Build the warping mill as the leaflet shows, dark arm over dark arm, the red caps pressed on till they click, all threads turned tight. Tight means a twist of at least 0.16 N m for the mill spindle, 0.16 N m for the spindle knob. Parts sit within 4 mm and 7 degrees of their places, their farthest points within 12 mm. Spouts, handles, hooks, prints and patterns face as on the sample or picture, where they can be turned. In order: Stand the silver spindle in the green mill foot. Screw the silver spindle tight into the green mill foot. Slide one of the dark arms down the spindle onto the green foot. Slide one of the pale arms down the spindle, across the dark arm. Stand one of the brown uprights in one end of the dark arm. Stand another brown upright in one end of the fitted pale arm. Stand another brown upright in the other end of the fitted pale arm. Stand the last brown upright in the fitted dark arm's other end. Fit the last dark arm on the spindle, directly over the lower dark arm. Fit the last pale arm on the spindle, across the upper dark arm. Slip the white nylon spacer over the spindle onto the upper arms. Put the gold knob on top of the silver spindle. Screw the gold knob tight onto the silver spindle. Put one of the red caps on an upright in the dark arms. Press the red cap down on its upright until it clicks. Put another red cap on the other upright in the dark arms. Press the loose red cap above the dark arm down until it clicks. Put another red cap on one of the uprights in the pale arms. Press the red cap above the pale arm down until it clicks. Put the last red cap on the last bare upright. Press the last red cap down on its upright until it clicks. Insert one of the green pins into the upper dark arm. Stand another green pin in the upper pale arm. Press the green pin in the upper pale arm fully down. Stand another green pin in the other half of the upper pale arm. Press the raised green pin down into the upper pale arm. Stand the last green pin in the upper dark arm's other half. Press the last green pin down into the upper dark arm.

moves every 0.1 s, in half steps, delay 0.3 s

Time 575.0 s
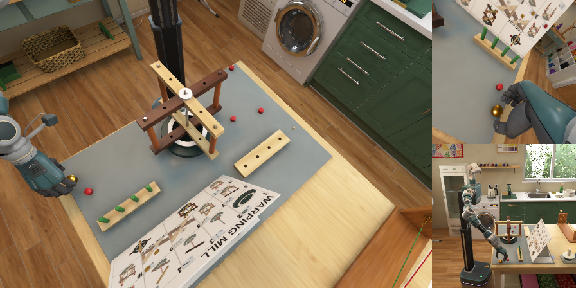C565 R401666295490599514563517424044t515517624i521576625m504577626r488577622l473579609e382570374

R502520504
R500514504
R500512506
R502508504
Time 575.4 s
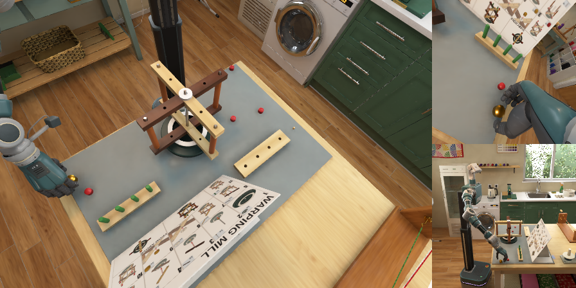C565 R401669295489598514563518425044t515517624i521576625m504577626r488577622l473579609e384572374

hold
hold
hold
hold
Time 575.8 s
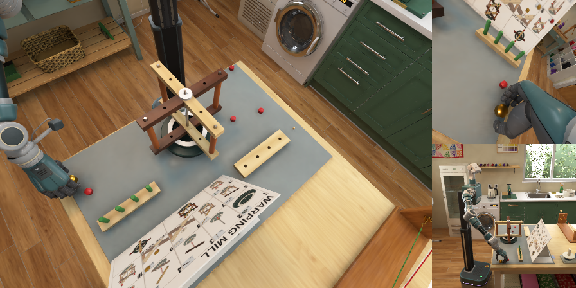C565 R401672295489598514563518424044t515517624i521576625m504577626r488577622l473579609e385575374

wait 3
Rt500505500i500495500m500495500r500494500l500496500
hold
R502496506i500495500m500494500r500494499l500496500
Rt500504500i500495500m500494500r500494500l500495500
R500496504t500504500i500495500m500494500r500494500
Rt500504500i500495500m500494500r500495500l500495500
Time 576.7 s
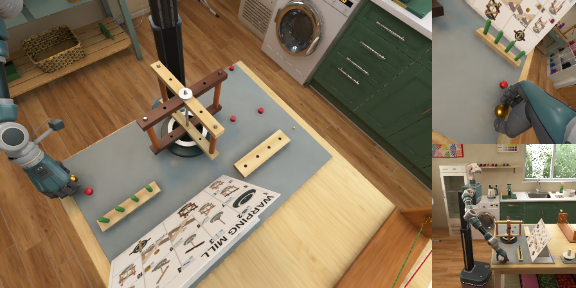C565 R401673295489598514563518425037t515520624i521572625m504573626r488572622l473576609e386575374

Rt500504500i500495500m500494500r500494500l500495500
Rt500499500i500495500m500499499r500495500l500495500
Ri500497500r500495500l500495500
Rt500508499i500497499m500497499l500493500
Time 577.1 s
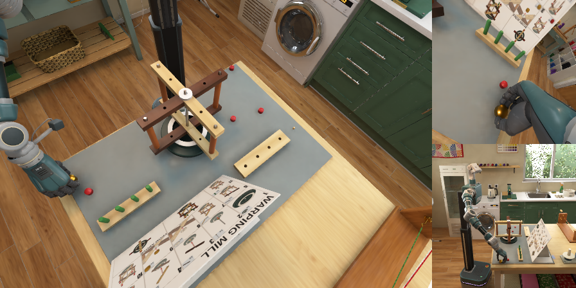C565 R401672295489598514563518424027t515525624i521567625m504567626r488566622l472571609e385575374

Rt501515497i500495498m500495499r500498500
Rt501512497i500497498m500496499
R502490504t501512497i500495498m500495498
R502480504
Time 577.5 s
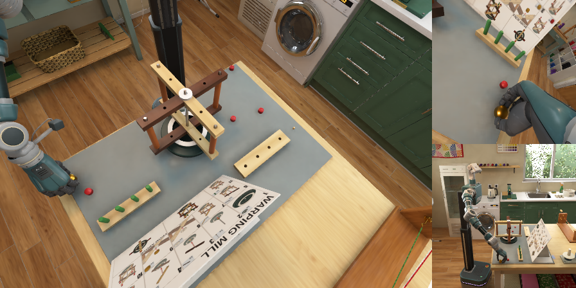C565 R401672295489598514563518425026t515524625i521564626m504565625r488560622l472564609e385575374

R502468504500496500500m500494498
R502460504500486500500t500510498i500494499m500494498r500499500
R506444506500472500500m500498500r500498500l500499500
R508420508500456500500t500503499i500497500m500498500r500498500l500498500
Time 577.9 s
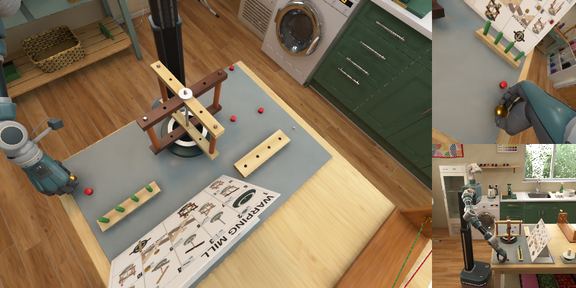C565 R401671295489598514563518425021t516528624i521563625m504565625r488559622l472561609e384574374

R512404512500444500500t499497503i500501502m500498502r500495500l500495500
R519402515500438500500i500500502r500495500l500494500e496466494
R516436511500458500500t499498502i500498501m500497501r500495500l500495500
Rt500504500i500495500m500495500
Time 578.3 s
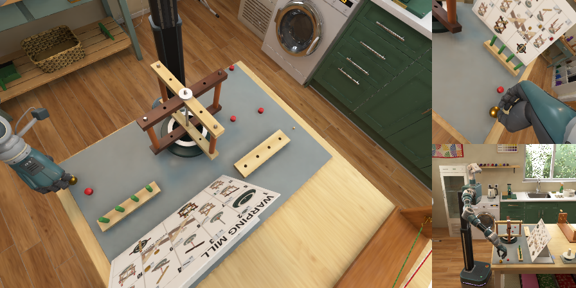C565 R402659295486598511577518439005t516538622i521557624m504559624r488557622l472560609e381568375

R502498504t500506500i500494500m500494500
Ri500495500m500495500
Rt500501500i500499500m500502500r500504500l500502500
R500498504500504500500t500493500i500509500m500509500r500509499l502507499
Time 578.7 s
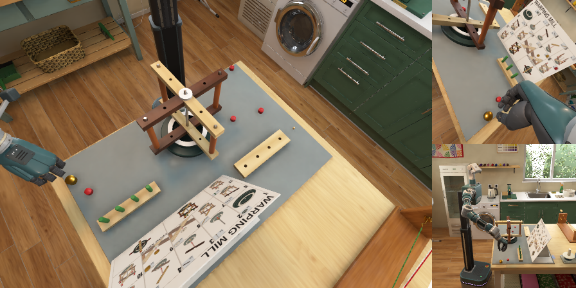C565 R404646296483598506592518464005t515536624i521555626m504556626r488552622l472554609e379563375

R500502502500510500500t500487500i500516501m500515500r500511500l500515500
R496522500500526500500t500483500i500519500m500516500r500513500l500519500
R492548498498544500500t500484500i500516500m500516500r500514500l499514501
R488564498498552500500i500510499r500512500l500511500
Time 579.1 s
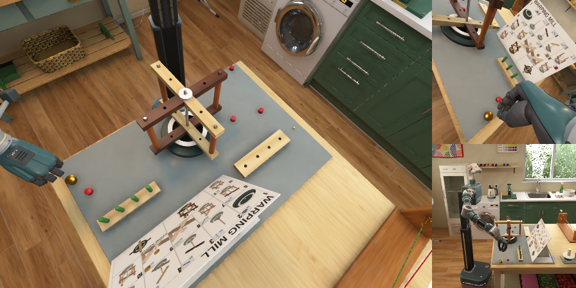C565 R404646296484598507591518463001t515538625i521554626m504555626r488555622l472556609e379563375

R488568496500554500500r500509500l500506500
R492558498500542500500r500505500
R496544500498524500500t500499500
R500526504
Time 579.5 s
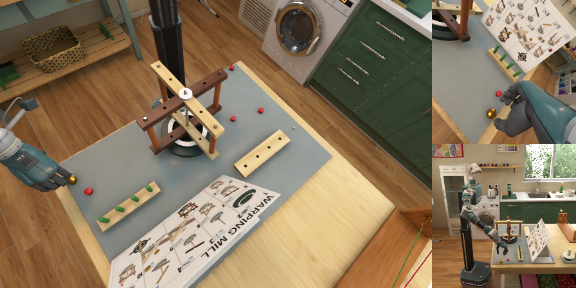C565 R402655296486598511577518439040t515520625i521575626m504575626r488572621l472575610e379566376

R502508504
R500498504500500500500
hold
R502498504
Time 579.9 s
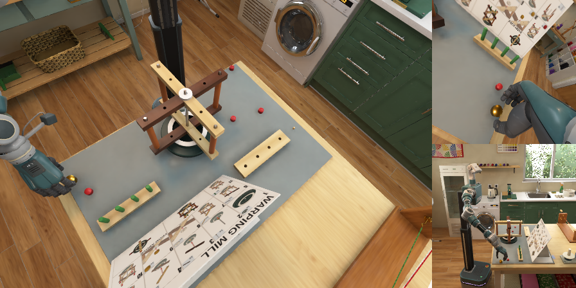C565 R401666295489598513563517424044t515518625i521576625m504576626r488577622l472578610e381571375

R502506504
R502516504
R504522504
R504522504
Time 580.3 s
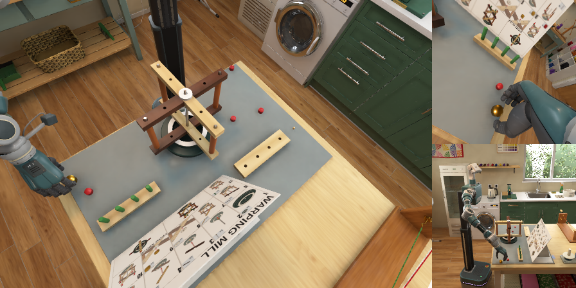C565 R400666295489598514563517424044t515518625i521576625m504576626r488577622l472578610e381571375

R502516502
R502512504
R502506504
hold
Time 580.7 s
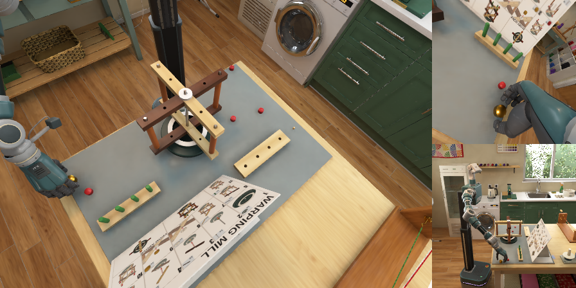C565 R401670295489598514563517424044t515518625i521576625m504576626r488577622l472578610e384574374

hold
Rt500502500i500499500m500498500r500499500
Rt500506500i500495500m500494500r500495500l500496500
hold
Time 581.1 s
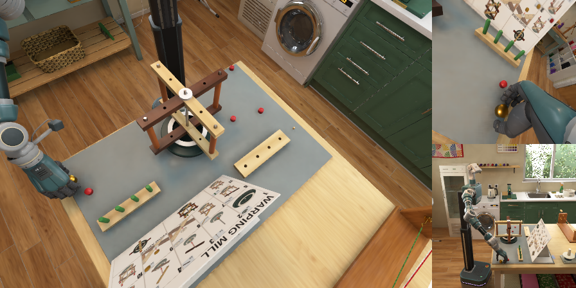C565 R401673295489598514563517424044t515518625i521576625m504576626r488577622l472578610e385576374

Rt500505500i500495500m500494500r500495500l500496500
Rt500505500i500495500m500494500r500495500l500496500
Rt500504500i500495500m500494500r500495500l500496500
Rt500505500i500495500m500494500r500495500l500495500
Rt500500499i500495500m500500499r500495500l500495500
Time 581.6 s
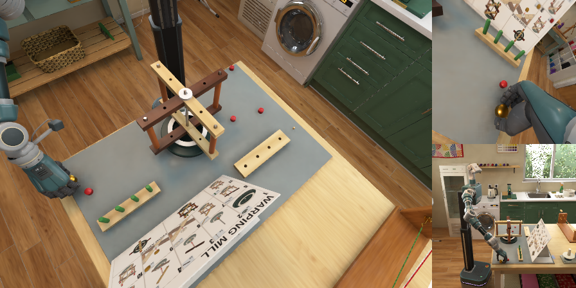C565 R401673295489598514563517424032t515523625i521571625m504570626r488572622l472575610e385576374

Ri500495500r500495500l501494500
Ri500494500r500495500l501494500
Rt500508499i500498499m500496499r500495500l500494500
Rt501514497i500497498m500495499
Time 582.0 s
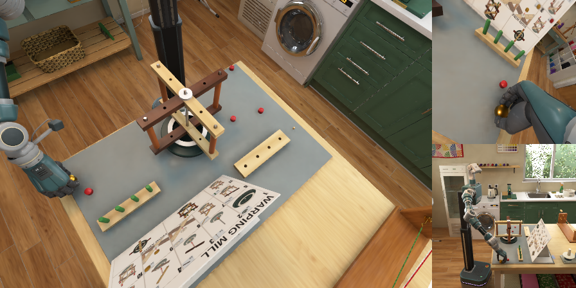C565 R401673295489598514563517424025t516525625i521565626m504566626r488565622l472569610e385576374

Rt501512498
hold
Rt500510498i499495499m501495499
Rt500512498i499494499
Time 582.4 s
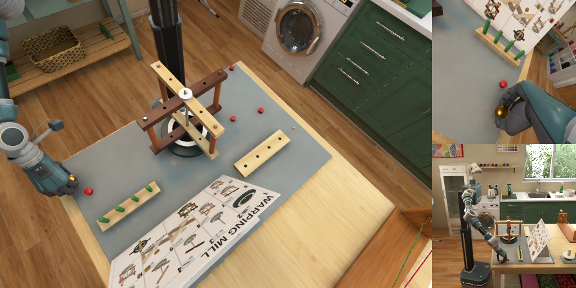C565 R401673295489598514563517424023t515526624i521564625m504566625r488559622l472562610e385576374

Rt500512497
hold
R502490504i500494498e504494496
R502478504
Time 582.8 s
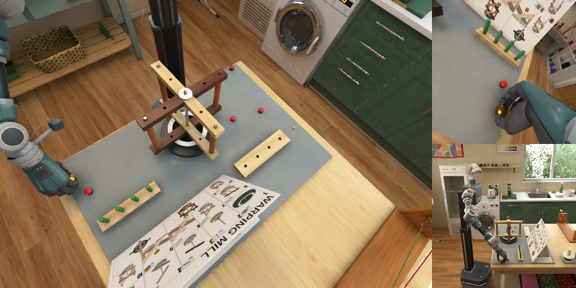C565 R401673295489598514563517424023t516527624i521564625m504566625r488559622l472561610e385576374

R500466504500494500500
R500458506500484500500
R504438506500468500500t500512497i499493498m500493498
R508414508500452500500t500514496i499492497m500493497
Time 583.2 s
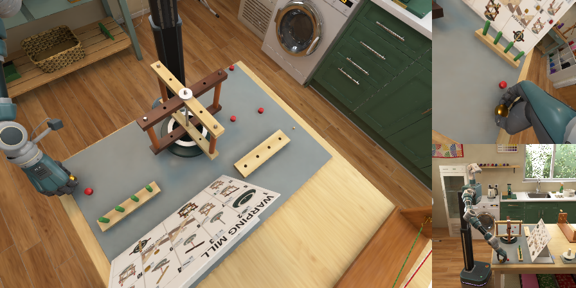C565 R401671295489598514563517424022t516528624i521564625m504566626r488559622l472561610e384574374

R516400511500442500500t500516495i499491497m500492497
R521398517500436500500e496464494
R527404521500432500500e504468490
R533410523500432500500e510472488
